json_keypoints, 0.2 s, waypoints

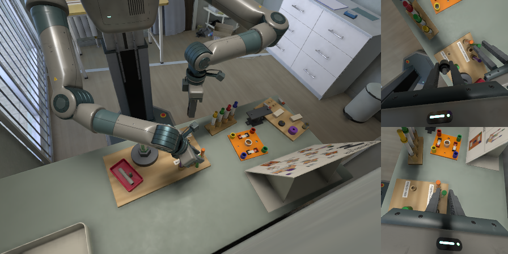R 653 124 104, -2 54 -84, 100 4 0, 28. L 493 149 204, 1 0 -100, 95 -33 1, 31. Base. Camera 992 -122 847, -53 29 -80, 39 92 8
{"right": {"points": [656.0, 58.4, 205.1, 629.6, 122.8, 104.5, 677.3, 124.5, 104.4]}, "left": {"points": [492.6, 149.2, 323.6, 517.7, 140.7, 203.8, 469.1, 157.5, 203.5]}, "base": [0.0, 0.0, 0.000]}

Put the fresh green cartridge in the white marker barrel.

{"right": {"points": [655.4, 58.0, 202.1, 629.0, 122.4, 101.4, 676.8, 124.1, 101.3]}, "left": {"points": [492.6, 148.9, 323.7, 502.8, 145.8, 203.7, 483.9, 152.3, 203.6]}}
